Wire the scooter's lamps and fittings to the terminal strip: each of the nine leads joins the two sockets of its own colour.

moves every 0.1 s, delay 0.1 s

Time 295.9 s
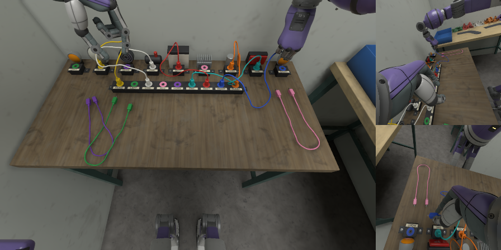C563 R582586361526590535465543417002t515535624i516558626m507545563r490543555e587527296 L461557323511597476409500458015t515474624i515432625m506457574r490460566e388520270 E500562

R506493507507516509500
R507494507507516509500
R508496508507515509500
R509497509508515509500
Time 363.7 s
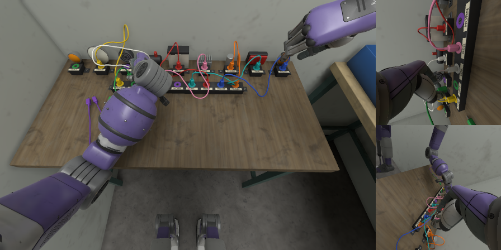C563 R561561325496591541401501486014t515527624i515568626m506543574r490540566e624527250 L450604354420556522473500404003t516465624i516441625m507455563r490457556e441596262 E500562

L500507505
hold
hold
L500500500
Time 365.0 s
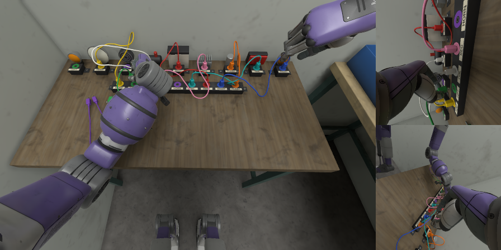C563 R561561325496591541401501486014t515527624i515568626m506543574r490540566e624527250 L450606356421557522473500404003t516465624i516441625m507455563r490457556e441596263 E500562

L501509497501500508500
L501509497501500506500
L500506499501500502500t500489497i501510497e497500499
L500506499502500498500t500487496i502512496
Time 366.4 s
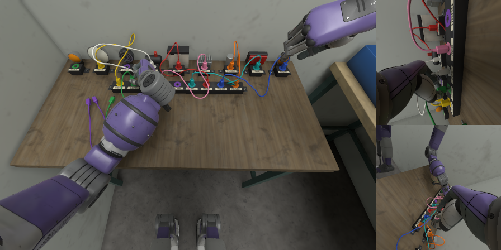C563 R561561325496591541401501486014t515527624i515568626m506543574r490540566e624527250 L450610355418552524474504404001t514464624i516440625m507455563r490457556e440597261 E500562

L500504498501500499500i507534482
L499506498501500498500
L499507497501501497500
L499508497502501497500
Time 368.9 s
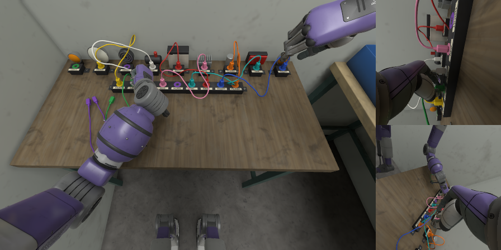C562 R561561325495591541401501486014t515527624i515568626m506543574r490540566e624527250 L450613353426560532475520405000t510455621i515434626m507455563r490457556e437600254 E500562

L499505499
L500501502t509472484
L500500502t508481490i507536484m500500502r500501502
Lt505499499i502516495m500501504r500501505
Lt504512502i500501499m500501509r500503507
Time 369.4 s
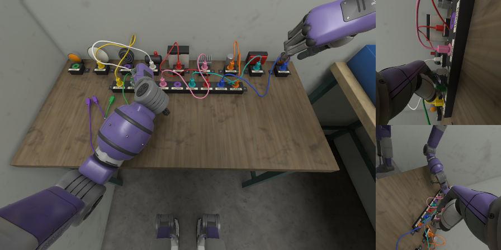C563 R561561325496591541401501486014t515527624i515568626m506543574r490540566e624527250 L450612354426560531475518405000t511457622i515436626m507455563r490457556e438599255 E500562

Lt504513502i500498499m500501506r500502508
Lt504512502
Lt501506501m500500502
Lt500501500
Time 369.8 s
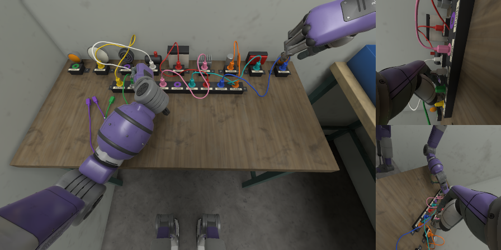C563 R561561325496591541401501486014t515527624i515568626m506543574r490540566e624527250 L450613354426560530475518405011t515471624i515434625m507456570r490460565e438599255 E500562

L500499500t499501500i500498500m500500502
L502488499m499500502
L504475498m499500502
L504461496500499499500e502495511
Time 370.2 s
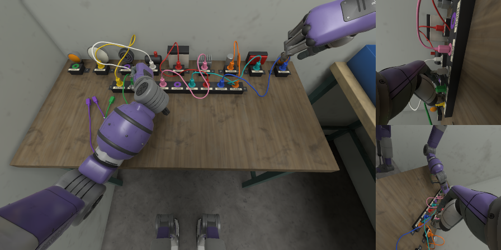C563 R561561325496591541401501486014t515527624i515568626m506543574r490540566e624527250 L450611353426560530475517405014t515473624i515432625m507456573r490460566e438599255 E500562

L503453494501497497500m500500501e505494515
L500457494501492493500i500501500e507493518
L497466495502489489500e505491521
L495473495503487487500e507492518
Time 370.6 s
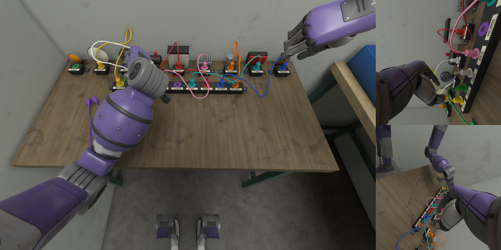C563 R561561325496591541401501486014t515527624i515568626m506543574r490540566e624527250 L451594351428564527481520404014t515473624i515432625m506457574r490460566e440597261 E500562

L494479494503486487500e511495513
L493483494503486487500
L492486495504487488500
L491489495504486488500
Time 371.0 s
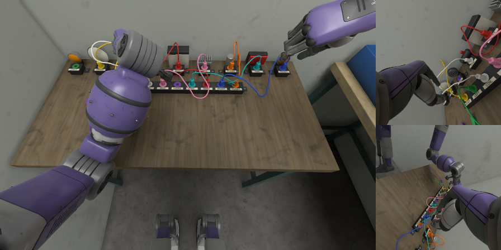C563 R561561325496591541401501486014t515527624i515568626m506543574r490540566e624527250 L449584348437576517505526403014t515473624i515433625m506457574r490460566e444594267 E500562

L490491494504486488500
L490493494505486489500
L488495493506486489500
L489496493506487489500
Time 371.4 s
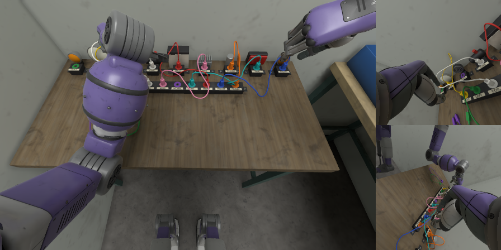C563 R561561325496591541401501486014t515527624i515568626m506543574r490540566e624527250 L445580345449585511529529409014t515473624i515433625m506457574r490460566e448594269 E500562

L488498493506486489500
L488499493506486489500
L488500493506486490500
L488501493506486491500
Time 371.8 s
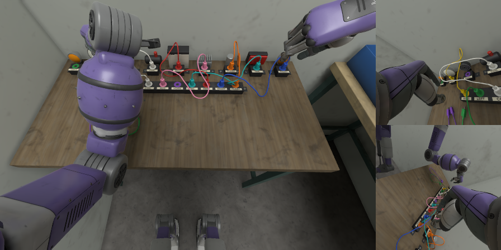C563 R561561325496591541401501486014t515527624i515568626m506543574r490540566e624527250 L441579342462592510552530420014t515473624i515433625m506457574r490460566e452594268 E500562

L488502493507485491500
L487503492507485491500
L487504492507486491500
L487505492508486491500
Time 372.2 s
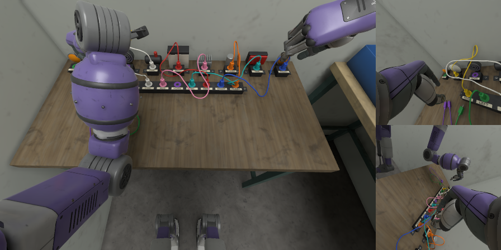C563 R561561325496591541401501486014t515527624i515568626m506543574r490540566e624527250 L436580339473595513571529436014t515473624i515433625m506457574r490460566e454595267 E500562

L487506492508485491500e501503493
L488507492508485492500e496503493
L488508493508485493500e496504493
L488509493509485493500e496505492
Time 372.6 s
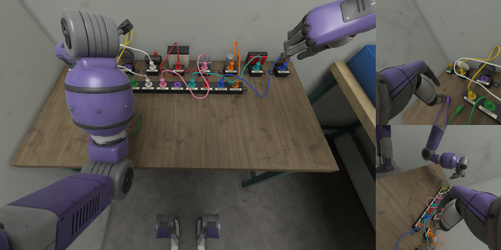C563 R561561325496591541401501486014t515527624i515568626m506543574r490540566e624527250 L431583336483597520587524457014t515473624i515433625m506457574r490460566e455597264 E500562

L488510492509486493500t500498500i500502500e499505490
L488511492509486493500t500496499i500503499e504505489
L488512492509485493500t501484496i502515496m500500498r500500498e499505489
L489512493509485494500t500499500i500501500m500499500r500500501e493505489
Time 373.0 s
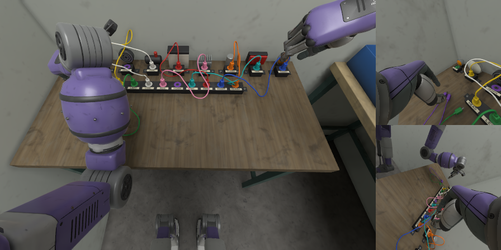C563 R561561325496591541401501486014t515527624i515568626m506543574r490540566e624527250 L426587333488595529596519480012t515472624i515434625m506457574r490460566e455599260 E500562

L488514493509485494500t501489497i501511497m500500499r500500499e497505487
L488515493510485495500t499507502i498494502m500500501r500500501e504505486
L489517493510485495500t500495499i500505499m500500499r500500499e501506485
L490519493510485495500t499507502i499493502m500500501r500500501e495506485
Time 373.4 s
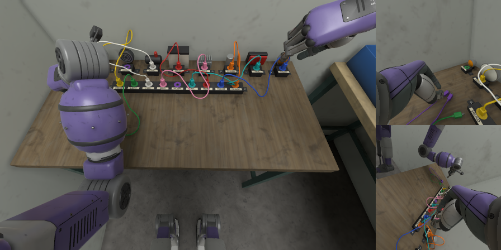C563 R561561325496591541401501486014t515527624i515568626m506543574r490540566e624527250 L421593330488591540599511504000t516463622i516443623m506456573r490460565e454601254 E500562

L490521494510485496500e499505484
L490525495510486497500e501505482
L491530495508488497500t500503501e494505481
L492532497505492498500e491504483
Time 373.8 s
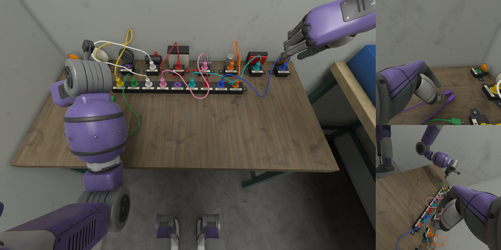C563 R561561325496591541401501486014t515527624i515568626m506543574r490540566e624527250 L417601328484585550596503527007t515469624i515437625m506456574r490460566e454603248 E500562

L495528500
L498518500
hold
hold
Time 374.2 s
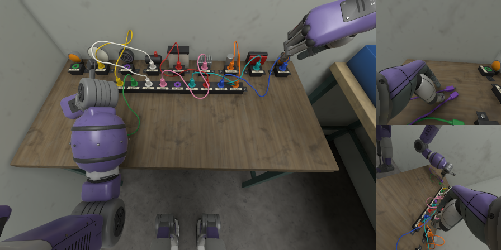C563 R561561325496591541401501486014t515527624i515568626m506543574r490540566e624527250 L414613328481583553594500533009t515470625i515437625m506456574r490460566e452604242 E500562

hold
hold
L495504503e489500501
L491508506e479499502
L489510507e476498502
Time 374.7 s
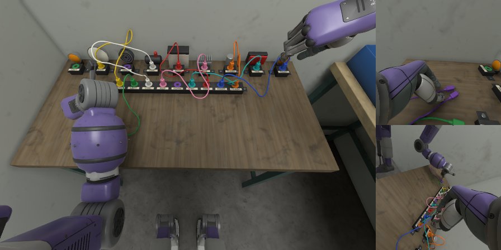C563 R561561325496591541401501486014t515527624i515568626m506543574r490540566e624527250 L413614328482583553594500533009t515470625i515437625m506456574r490460566e450604242 E500562

L491511506e478497501
L494511504e483498499
L497510503e488498499
L497506505e491498502
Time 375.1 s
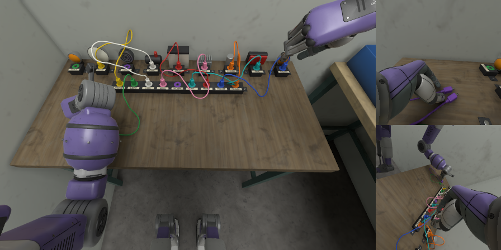C563 R561561325496591541401501486014t515527624i515568626m506543574r490540566e624527250 L410618330481583553594500533009t515470625i515437625m506456574r490460566e441603242 E500562

L497502507e491497506
L497502509e494497508
L497502509
hold
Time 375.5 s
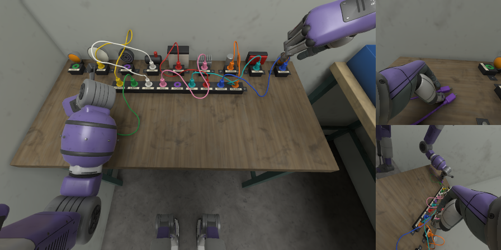C563 R561561325496591541401501486014t515527624i515568626m506543574r490540566e624527250 L408620333481583553594500533008t515470624i515437625m506456574r490460566e438602244 E500562

hold
Lt500497500i500501500
Lt499495500i500504500
Lt499495500
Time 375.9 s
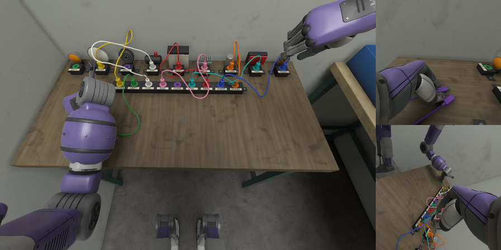C563 R561561325496591541401501486014t515527624i515568626m506543574r490540566e624527250 L408620335482583553594500533008t516469624i515437625m506456574r490460566e437602245 E500562

Lt499494500i500504501
Lt499494499i500504500
Lt499494498i500504498
Lt500487495i502511495m500500497r500500497
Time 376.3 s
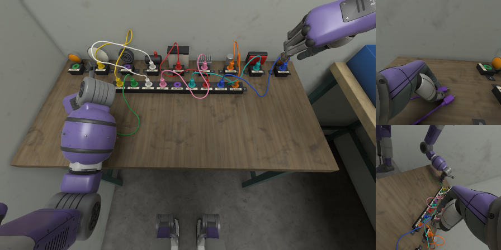C563 R561561325496591541401501486014t515527624i515568626m506543574r490540566e624527250 L408620335482583553594500533003t516466625i515440626m506456574r490460566e437602245 E500562

Lt501480492i503518492
Lm500500497r500500497
Li503518493m500500497r500500497
Lm500500497
